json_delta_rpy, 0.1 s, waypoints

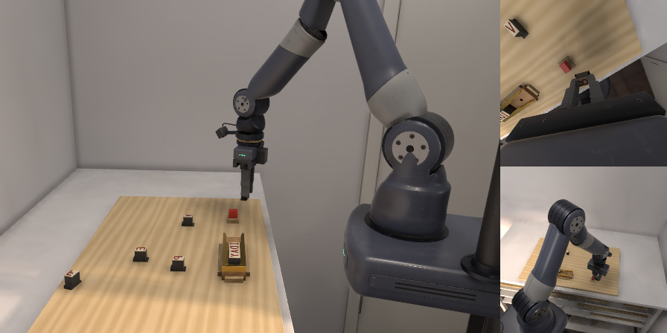R 430 -137 894, 1 -1 -100, -4 -100 1, 21. Base. Camera 188 870 1269, 22 -93 -29, -97 -24 4

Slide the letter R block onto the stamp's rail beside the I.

{"arm": {"position": {"x": -2.2, "y": 40.2, "z": 0.4}, "rotation": {"roll": -0.2, "pitch": 0.3, "yaw": 33.5}, "grip": 0.00}, "base": {"forward": 0.4, "left": 0.9, "turn_left": 0.0}}
